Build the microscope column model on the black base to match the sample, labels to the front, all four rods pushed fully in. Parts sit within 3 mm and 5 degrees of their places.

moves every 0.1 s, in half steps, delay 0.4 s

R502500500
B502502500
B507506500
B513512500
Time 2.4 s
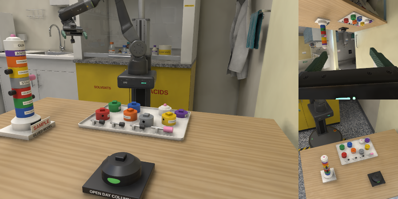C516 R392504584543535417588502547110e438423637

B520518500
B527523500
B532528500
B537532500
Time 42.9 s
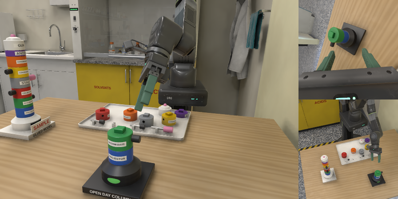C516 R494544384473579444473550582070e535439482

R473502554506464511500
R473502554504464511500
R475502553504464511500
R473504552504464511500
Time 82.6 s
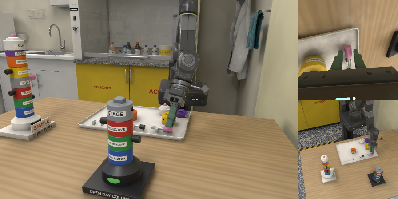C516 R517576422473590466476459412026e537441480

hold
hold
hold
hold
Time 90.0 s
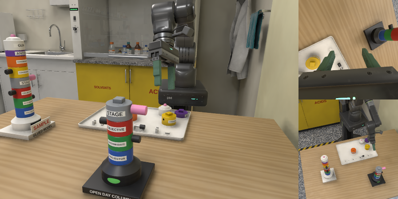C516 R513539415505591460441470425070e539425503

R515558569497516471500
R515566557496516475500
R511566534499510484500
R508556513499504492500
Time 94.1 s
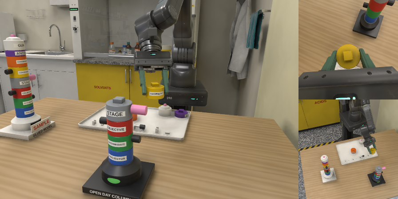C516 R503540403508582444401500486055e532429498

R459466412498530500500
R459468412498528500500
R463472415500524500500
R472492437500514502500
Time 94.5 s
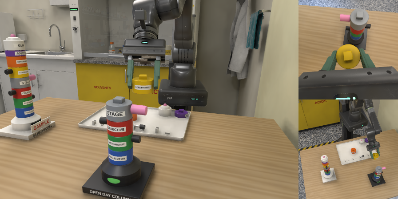C516 R495531383495582444400500509055e532435488

R484512461498506502500
R493510483
hold
hold
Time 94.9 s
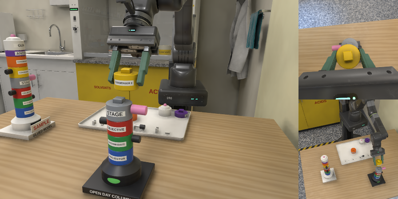C516 R486524363484583446404500529055e530446475

hold
R502500502
R502504500500498498500
R502510500
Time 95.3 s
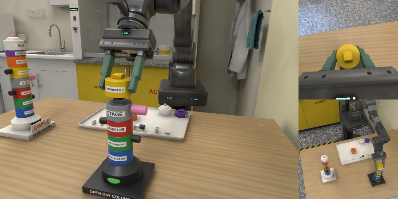C516 R483526357481582446405500532055e529451471

R502512502
R501514504
R502514502
R502510502
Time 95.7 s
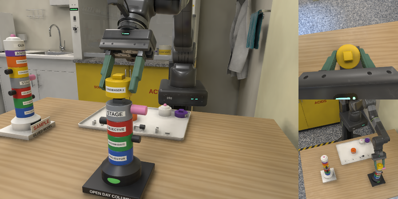C516 R483527357482582446405500531055e529452471

hold
hold
hold
R502500502500500500513
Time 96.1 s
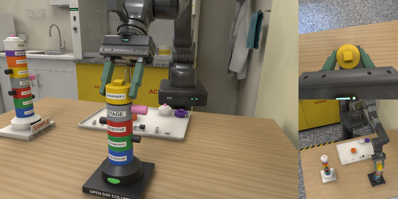C516 R483530357483582446405500531055e529453470

hold
hold
hold
hold
hold
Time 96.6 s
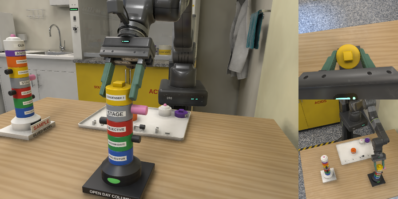C516 R483531357482582446405500531055e529453470

R501484504
R502458511
R505442517
R507442519
R506458513
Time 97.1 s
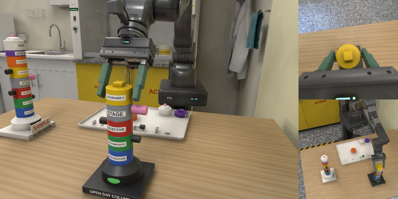C516 R483531358483582446405500531068e529453470

R503480507
hold
hold
R508492528498508500460
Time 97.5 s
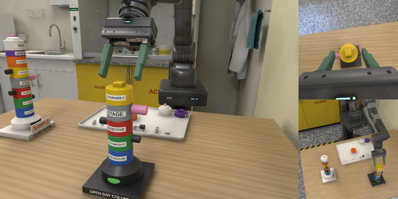C516 R484520361482582446405500531068e530448474

R514490553496518499460
R518498566494526499460
R516516563494534497460
R513526561494536497478
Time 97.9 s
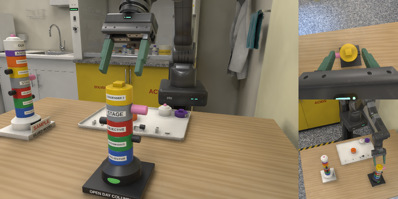C516 R484519361482582446405500532068e530447475

R513530561494536499500
R512530563494538499500
R513532561494538497500
R513534561497538495500
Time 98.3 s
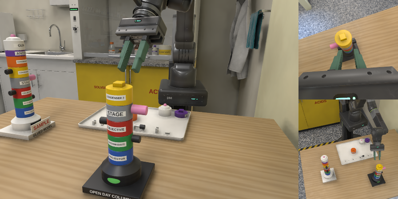C516 R488520375472580448415504552027e535438484

R513536561497538495500
R513538561497538493500
R513540561499538492500
R513540561499538492500
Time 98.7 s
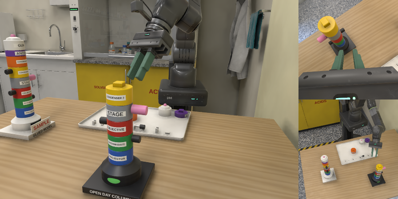C516 R490527388459579454432507573023e538434489

R513542559500536490500
R513542557498536488500
R513544557498536486500
R513546555498534486500
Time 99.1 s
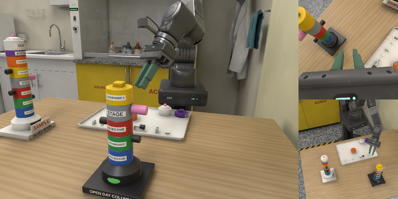C516 R493536401451581466457511589023e540433490

R514546551499534484500
R512548549497534483500
R510552548495532483500
R509556544493532483500
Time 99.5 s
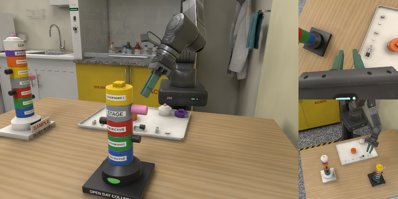C516 R496546414452585479484515598023e542433490

R506560537493530483500
R500562526494522487500
R494558513497512493500
R495536505
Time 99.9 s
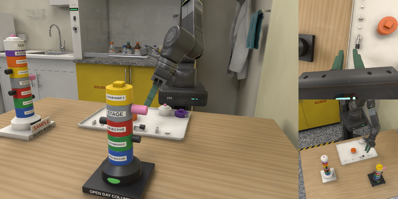C516 R498558424459590487511519598023e541434488

hold
hold
hold
R492518501
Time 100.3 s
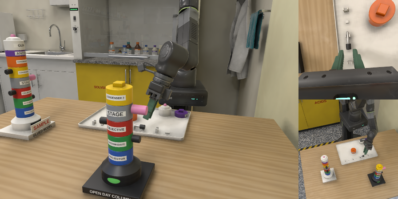C516 R498571429464593490527520594023e538439482

R484536497
R484536497
R490524498498500500500
R496512501
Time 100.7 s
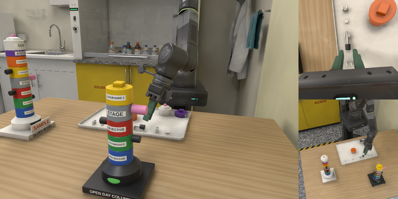C516 R498572429464593490526521594023e538440481

hold
hold
hold
R500498500500500500477
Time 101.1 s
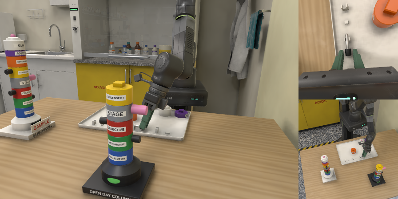C516 R495579428464593489526521594023e535445476

hold
hold
hold
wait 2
R502490502
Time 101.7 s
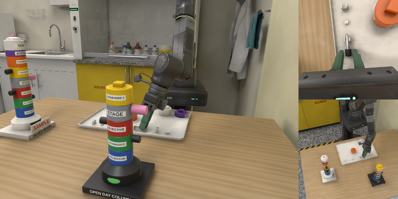C516 R495579428465593489526521594021e534445475

R504476503
R500460500502494500500
R495448493506486503500
R489450490509476506500
R488458486509470506500
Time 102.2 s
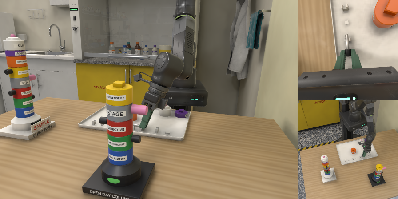C516 R495578428465593489527521594014e534445476

R486466486511466508500
R484470485511464510500
R484474483509466509500
R484474483509466509500
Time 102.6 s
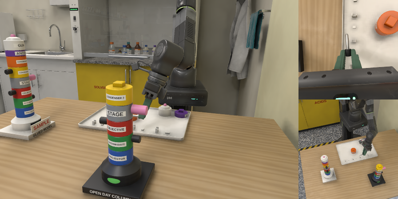C516 R493568426464593489513517598014e536440481

R484474483509466509500
R484474483506464511500
R485476481506464511500
R485476481506466511500
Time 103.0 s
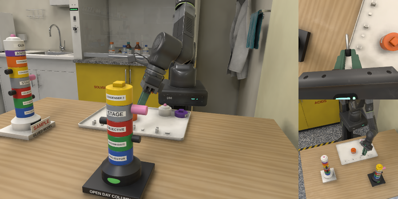C516 R490561422461591486485509599014e535438484

R483476479504466511500
R483478479504464511500
R483478479504464511500
R485478479505464509500
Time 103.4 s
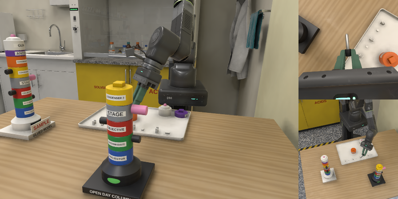C516 R486556418458589480459501591014e535436486

R485476479505464509500
R483478481502466511500
R483478479502466511500
R485478477502464511500
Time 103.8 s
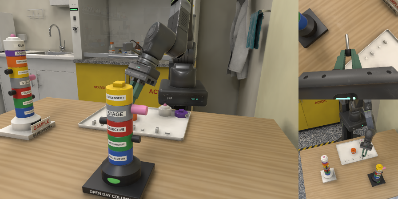C516 R482551413458586472436494576014e533436487

R485480477502464511500
R485480479502464511500
R485480477502464511500
R485480477502464511500
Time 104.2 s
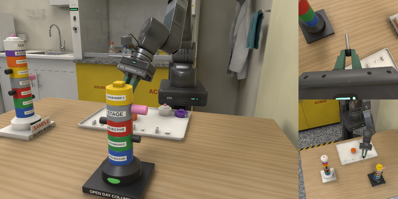C516 R479547408461584463418486556014e531435489

R485480477502464511500
R485480477504464511500
R485480477504464511500
R487482478502464511500
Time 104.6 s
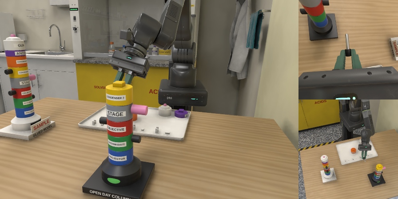C516 R475543402466582454407478531014e529435490

R487482480502464511500
R485480477502464511500
R486480475502462511500
R485482477502462512500
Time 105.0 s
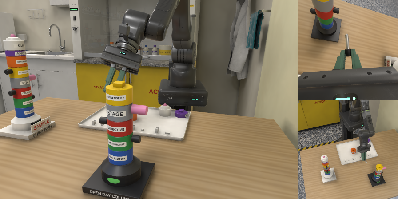C516 R472539397473581448405471504014e527435490

R485482477502464512500
R486482475500464512500
R486482475500464512500
R488484476500464512500
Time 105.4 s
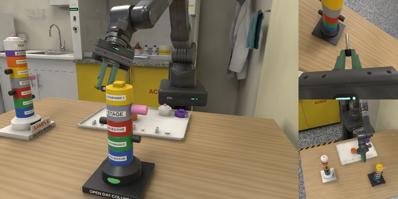C516 R468535391482580443410463477014e523436489

R486482475500464514500
R486482475498464514500
R488484474496466514500
R486484471496466514500
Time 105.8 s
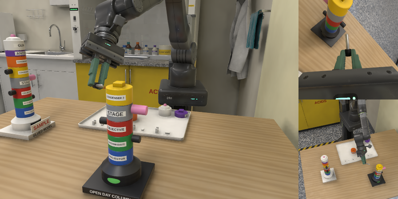C516 R465532385491579439423456454014e519439487

R488486472496466514500
R489486470496466514500
R491488466494464513500
R494492461492464511500
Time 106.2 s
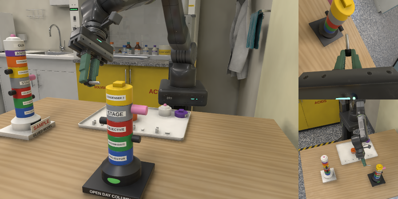C516 R461528379499577437443448436014e514443485

R506502462492472509500
R525516468495482507500
R530516478497490504500
R518506491498496502500
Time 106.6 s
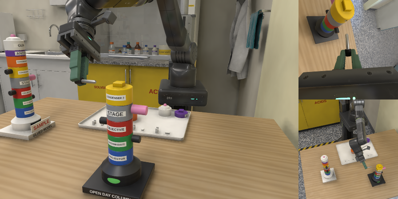C516 R459526371509576435468441426014e509450480

hold
hold
hold
hold
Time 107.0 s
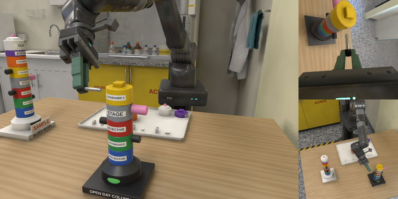C516 R463529365515574435480437425014e508456475

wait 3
R508496501500500500509
R512496500502500500500
R516496499
R519498497500500500509
R519498497500500500509
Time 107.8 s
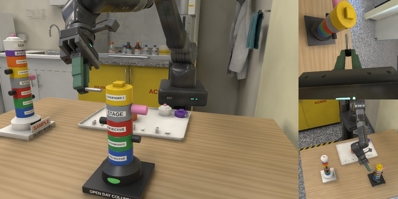C516 R463529365515574434480437425014e508456475

R521498497
R527498496500500500509
R531496495
R532496493
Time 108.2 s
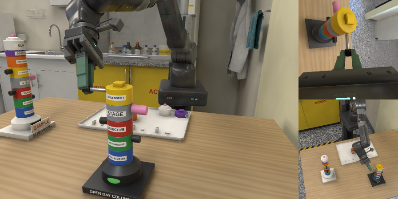C516 R466529364515574435480438424015e509455475

R527496494
R521498497
R514498498
hold
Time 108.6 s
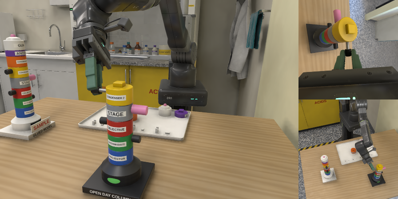C516 R471529362514575435480438424015e512454474

R504498503
R504498503
hold
hold
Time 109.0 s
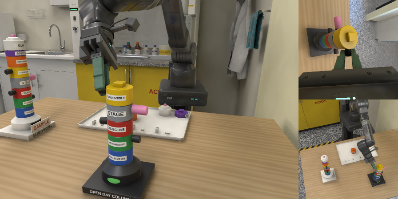C516 R475529361514575435480438424015e514453474

hold
R502498502500500500516
hold
hold
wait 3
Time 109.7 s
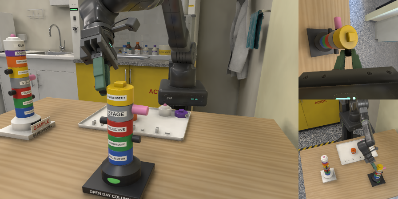C516 R475529361515575435480438424015e514453474

hold
R492484515498500500539
R483470532500500500500
R483462556502506498500
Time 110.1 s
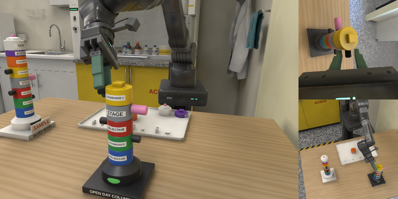C516 R475529361515575435480438424031e514453474

R488464573507512495500
R496478588511520492500
R501498595514526488500
R504510598514530486500
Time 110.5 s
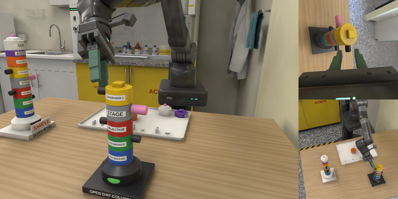C516 R473525366514574435479438424032e514451477

R509518597515530484500
R511524595513530484500
R511528593511530483500
R512530591511530482500
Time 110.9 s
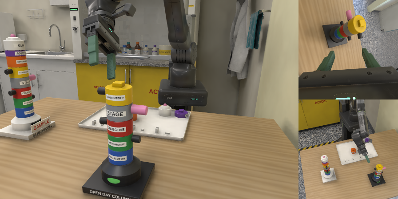C516 R471522386510579439462446425070e516439489

R514530589509530481500
R514534587507530481500
R515536585507530481500
R515538581505530481500
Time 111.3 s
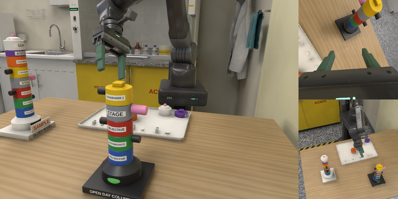C516 R473528406506583444439459432070e520431500

R515540581503530480500
R514542579503530480500
R514544575501530482500
R515548571499530482500
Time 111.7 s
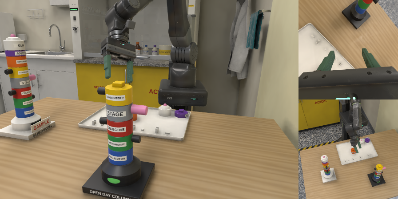C516 R476536425506585447419473447070e521426508

R513554569499530482500
R512562563497530481500
R511568555497526483500
R509568532498516489500
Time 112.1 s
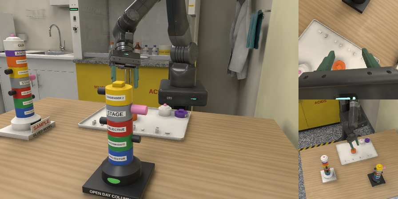C516 R479546442506584446406487468070e521424513

R506560511499508496500
R504534501
R502510500
hold
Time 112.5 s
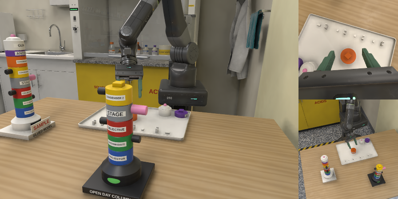C516 R481560455506582443401499489070e514427513

hold
R503526494
R504554488
R502554488
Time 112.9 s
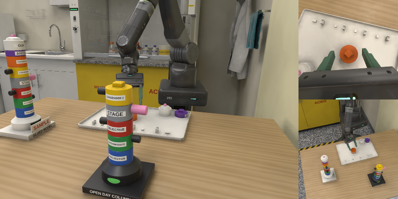C516 R482567455505582443400500491070e507431509

R501538492
R502518498
hold
R502498502
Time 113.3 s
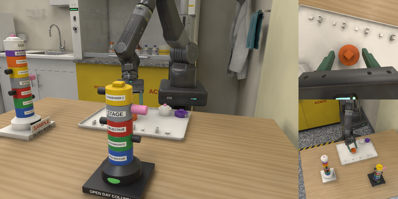C516 R482575453506582443400500491070e503435504

hold
R502498500502498500460
R502498500502498500460
R502498500500500502460
